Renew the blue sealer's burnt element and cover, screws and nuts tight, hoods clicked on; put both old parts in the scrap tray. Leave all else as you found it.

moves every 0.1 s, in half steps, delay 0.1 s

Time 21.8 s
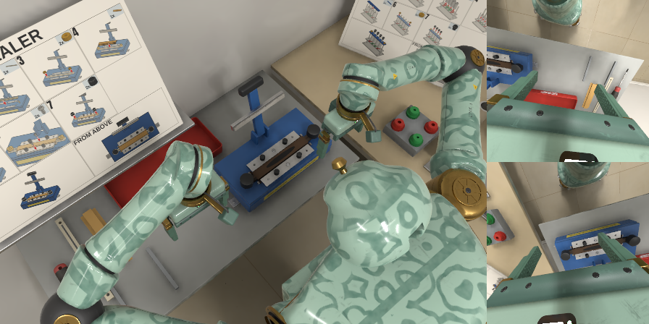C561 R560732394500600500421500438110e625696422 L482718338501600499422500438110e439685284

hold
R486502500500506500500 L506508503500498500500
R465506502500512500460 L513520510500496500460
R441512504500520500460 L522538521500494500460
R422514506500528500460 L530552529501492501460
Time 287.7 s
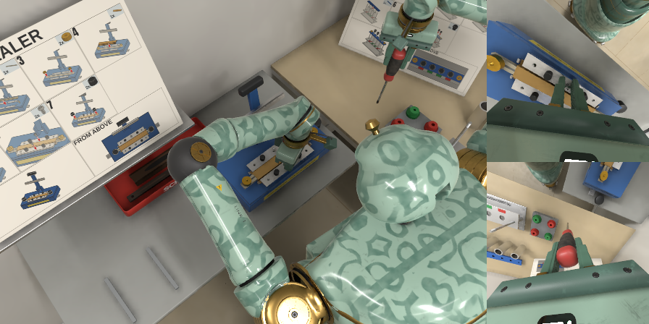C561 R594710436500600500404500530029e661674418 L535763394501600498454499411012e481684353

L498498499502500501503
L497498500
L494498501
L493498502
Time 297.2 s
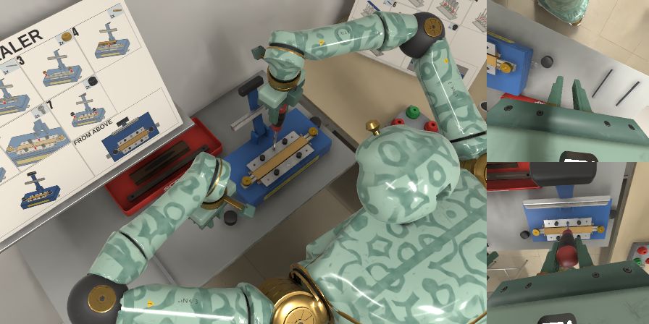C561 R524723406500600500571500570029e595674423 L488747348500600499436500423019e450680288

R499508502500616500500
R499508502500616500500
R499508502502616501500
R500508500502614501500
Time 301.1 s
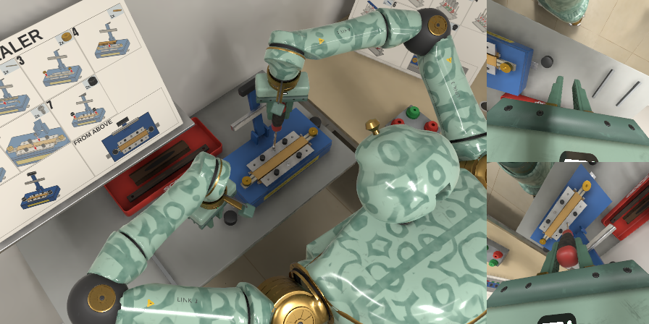C561 R524722406499600501402499483029e595669420 L487747349500600499436500423019e450680288

R501508498500480500500
R500506500500544500500
R498506499500594500500
R498504499500620500500
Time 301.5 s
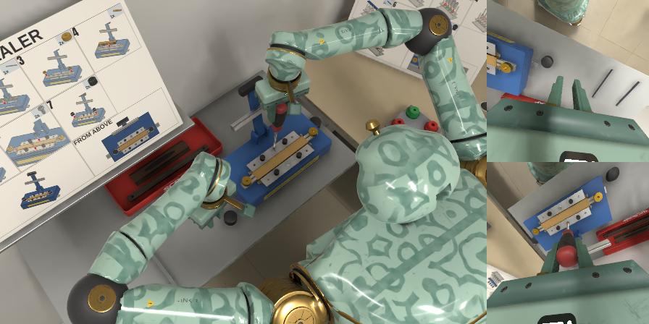C561 R524723406499600501407500464029e596669420 L488747348500600499436500423019e450680288

R500504500500626500500
R500504500499626502500
R500504500499626502500
R500504500500626500500e499514507
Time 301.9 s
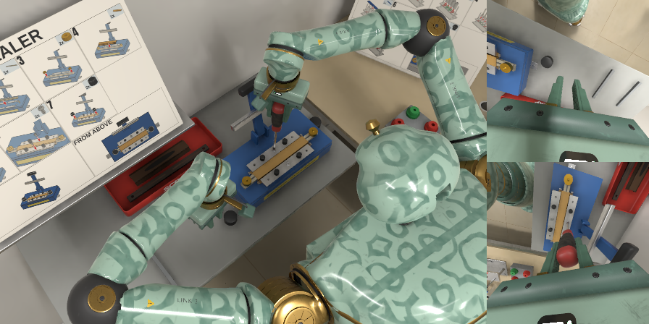C561 R524723406500600501413500549029e595670421 L488747349500600499436500423019e450680288

R500504500500626500500
R500504500500626500500
R500504500502626501500
R500504500502624501500
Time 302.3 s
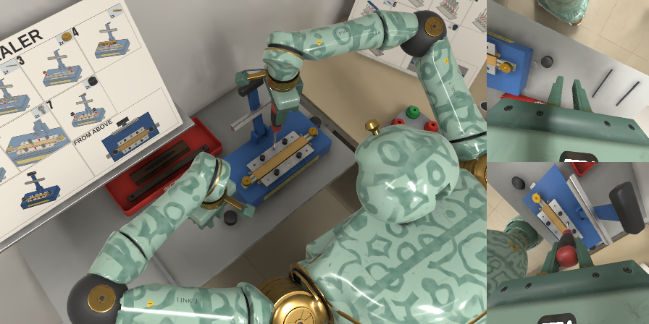C561 R524723406501600501484499599029e594671421 L487747349500600499436500423019e450680288

R499504502500624500500
R500504503499626502500
R502504501502626501500
R500504500502626501500
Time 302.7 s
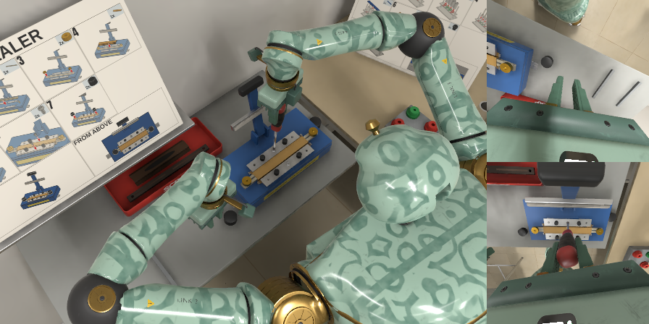C561 R524723406501600500567500574029e594673422 L487747349500600499436500423019e450680288

R500504500500626500500
R500504500500626500500e498520509
R502504501500626500500
R502504501500626500500
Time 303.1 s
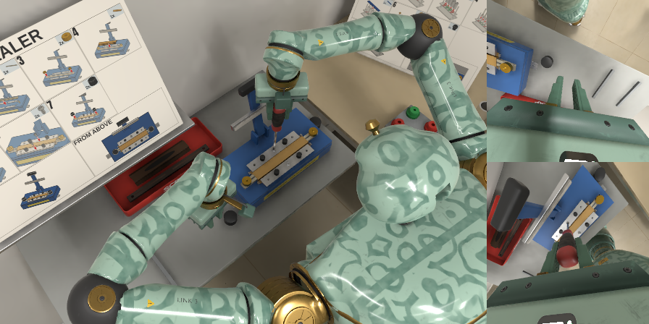C561 R524723406500600500600500494029e594676423 L487747349500600499436500423019e450680288

R502504501500626500500
R501504498500626500500
R501504498500616500500
R501504498500574500500
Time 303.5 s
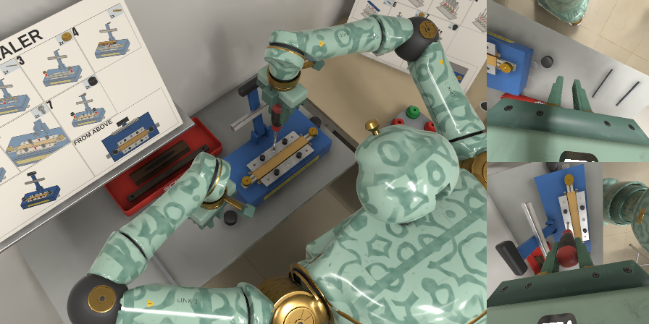C561 R524723406499600500557500418029e594679425 L487747349500600499436500423019e450680288

R500504500500530500500
hold
R500504500500502500500
hold
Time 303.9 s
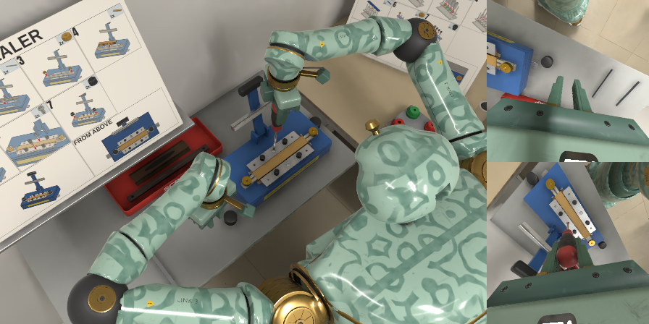C561 R524723406499600500528500404029e594680425 L487747349500600499436500423019e450680288

hold
R501500498
R503496500500492500500
R502494501500450500500
R502494501500406500500
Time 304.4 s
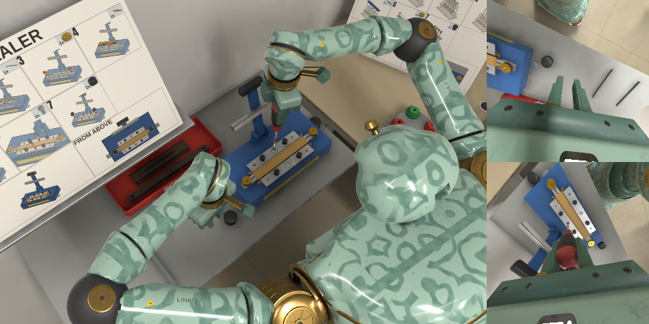C561 R524723406499600500533500406029e594680425 L487747349501600499436500423019e450680288

R500498500501382498500
R498500499501378498500
R498498499500376500500
R500498500502376501500
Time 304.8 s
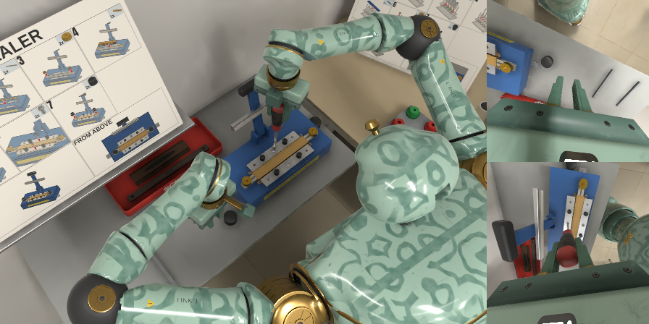C561 R524723406500600500592500462029e594676424 L487747349500600499436500423019e450680288

R501498498502376501500
R501498498502376501500
R500498500500376500500
R500498500500376500500
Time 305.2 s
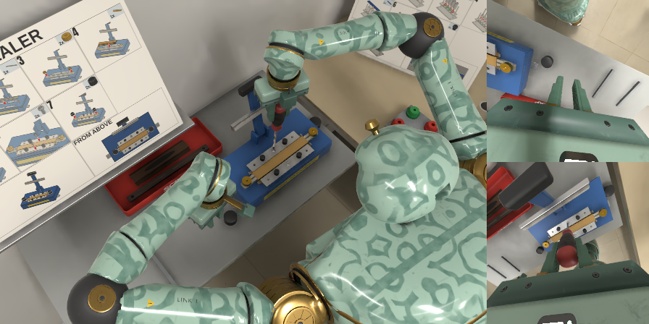C561 R524723406500600500587500549029e594674423 L487747349500600499436500423019e450680288

R498498499500378500500
R501500498500378500500
R501498498500376500500
R501498498500376500500
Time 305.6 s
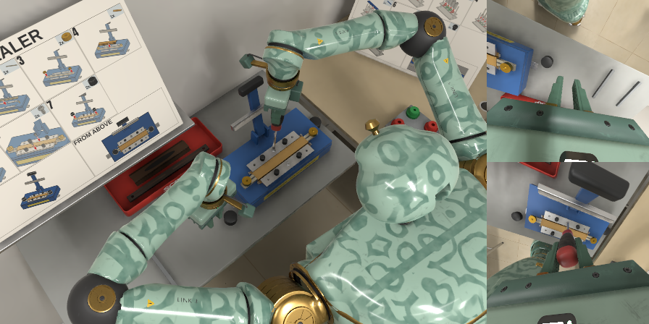C561 R524723406500600501517499599029e594672422 L487747349500600499436500423019e450680288

R501498498500376500500
R501500498500376500500
R501498498500376500500
R501498498500376500500
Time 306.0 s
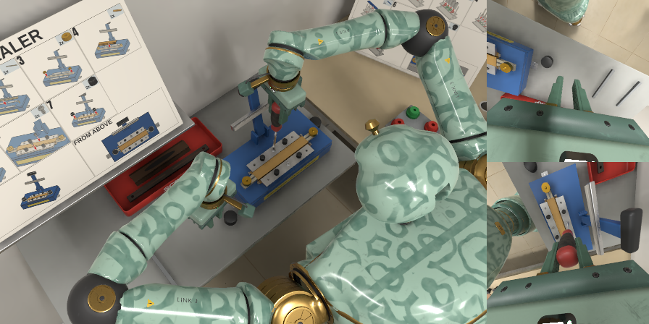C561 R524723406500600501433499574029e595670421 L487747349500600499436500423019e450680288

R501498498500376500500
R503498500500376500500
R503498500500376500500
R501500498500384500500
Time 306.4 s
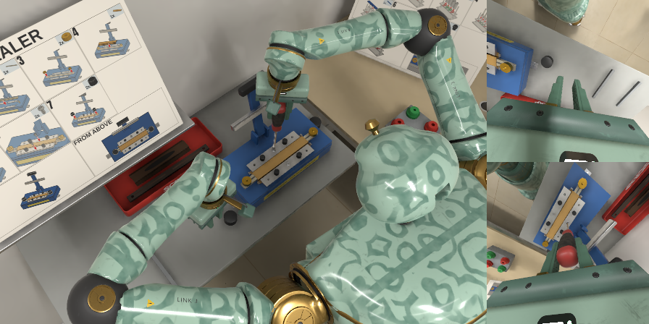C561 R524722406499600501400499494029e595669421 L487747349500600499436500423019e450680288

R500504500500426500500
R500508500500480500500
R500506500500546500500
R500506497500596500500
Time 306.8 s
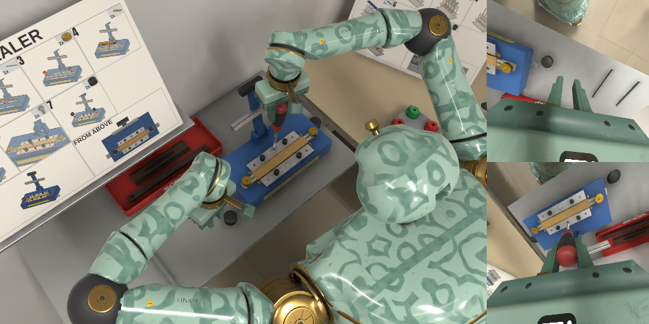C561 R524723406499600501410500457029e596669420 L488747349500600499436500423019e450680288

R498504499500620500500
R498504499500624500500
R500504500499626502500
R500504500499626502500
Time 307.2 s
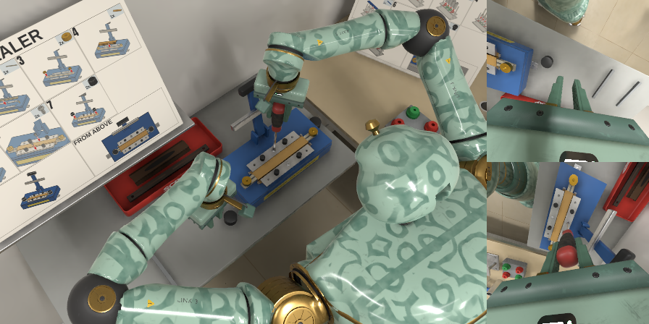C561 R524723406500600501408500538029e595670420 L488747348500600499436500423019e450680288

R500504500499626502500
R500504500500626500500e500518510
R500504500500626500500
R500504500500626500500
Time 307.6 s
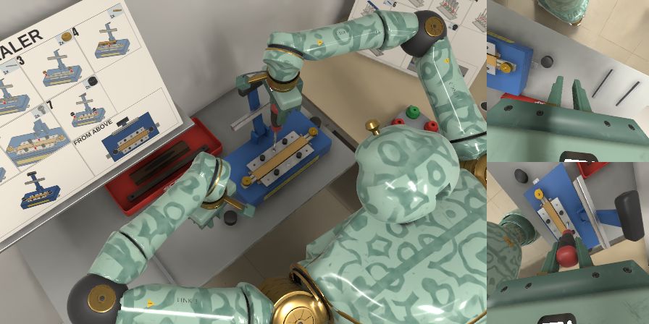C561 R524723406501600501472499596029e594671421 L487747348500600499436500423019e450680288

R500504500502626501500
R500504500502626501500
R500504503500626500500
R500504503499626502500
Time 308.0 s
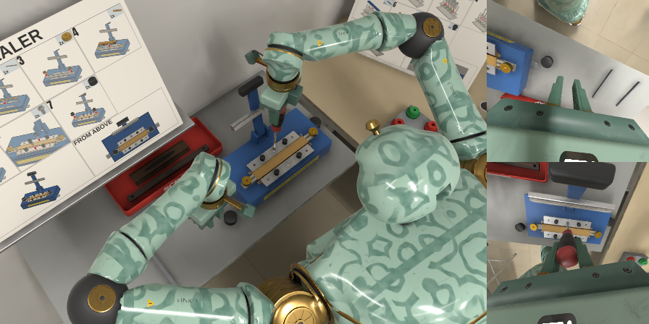C561 R524723406501600501558499581029e594673422 L487747348500600499436500423019e450680288

R502504501502626501500
R502504501502626501500
R502504501500626500500
R502504501500626500500
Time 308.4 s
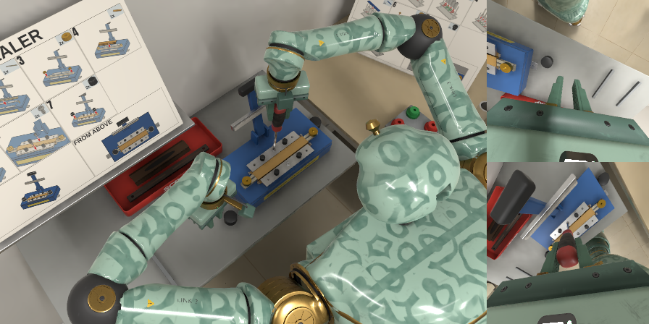C561 R524723406500600500600500505029e594676423 L487747348500600499436500423019e450680288

R500504500500626500500
R500504500500626500500
R501504498500626500500
R503504500500616500500
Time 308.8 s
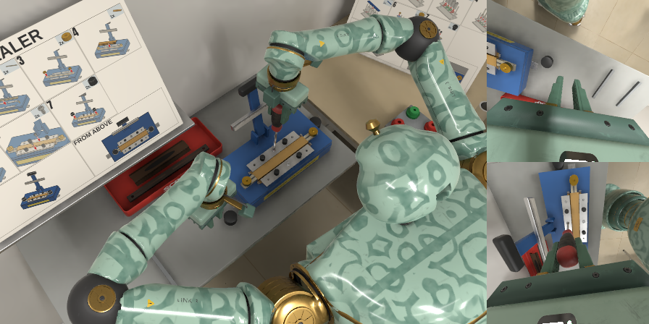C561 R524723406499600500566500425029e594678425 L487747348500600499436500423019e450680288

R503504500500576500500
hold
R500504500
hold
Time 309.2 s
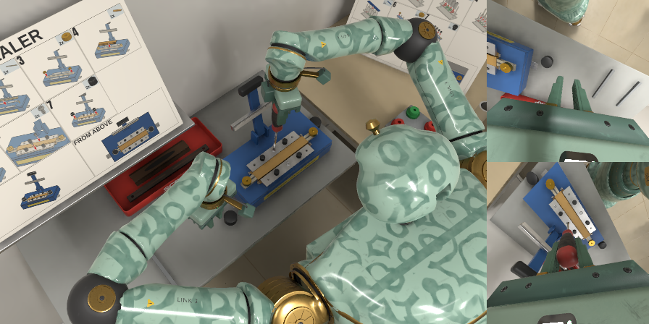C561 R524723406499600500528500404029e594680425 L487747349500600499436500423019e450680288

hold
R500500500
R500496500500494500500
R500494500500452500500
R501496498500406500500
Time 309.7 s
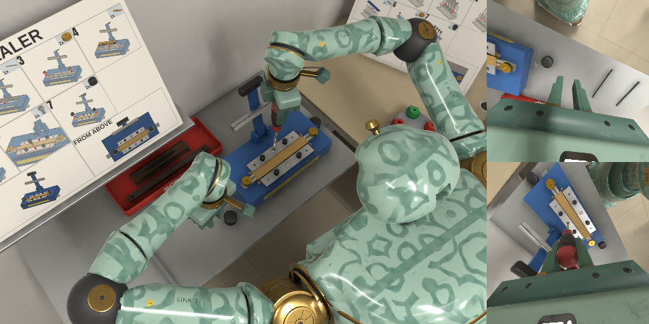C561 R524723406499600500529500404029e594680425 L487747349500600499436500423019e450680288

R501498498501382498500
R500498500502376501500
R500498500500376500500
R500498500500376500500
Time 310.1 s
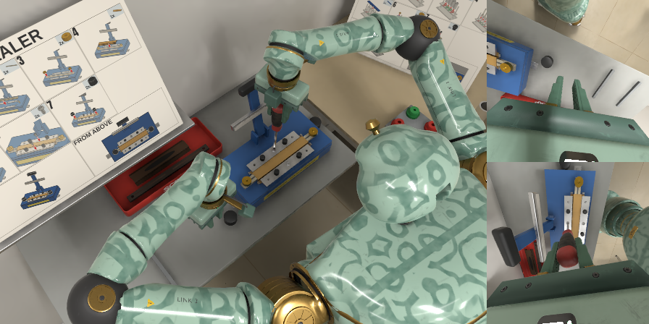C561 R524723406500600500588500452029e594677424 L487747349500600499436500423019e450680288

R500498500500376500500
R498498499502378501500
R501498498502378501500
R501498498500376500500
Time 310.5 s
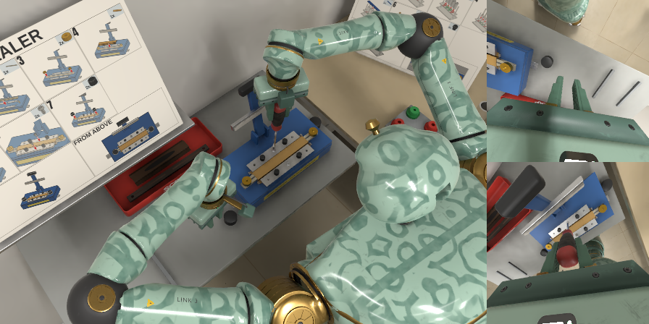C561 R523723407500600500592500538029e594674423 L487747349500600499436500423019e450680288

R500498500500376500500
R498498499500376500500
R501498498500376500500
R501498498500376500500
